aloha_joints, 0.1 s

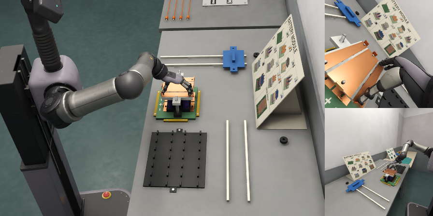R joints 115 14 65 108 -112 -70 107, 484 74 110, 3 3 -100, 99 -10 3, 81, tips 15 -16 101, 17 88 104, 4 97 104, -11 89 102. Torso joints 760. Base. Camera 436 -1301 1263, -1 74 -67, 99 -7 -9
[2.013, 0.246, 1.140, 1.882, -1.951, -1.230, 1.860, 1.00, 0.015, -0.016, 0.101, 0.017, 0.088, 0.104, 0.004, 0.097, 0.104, -0.011, 0.089, 0.102, 0.760, 0.000, 0.000, 0.000]

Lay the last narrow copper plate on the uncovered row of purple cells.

[2.007, 0.241, 1.134, 1.880, -1.957, -1.226, 1.866, 1.00, 0.017, -0.031, 0.092, 0.017, 0.088, 0.104, 0.002, 0.114, 0.096, -0.011, 0.089, 0.102, 0.759, 0.000, 0.000, 0.000]
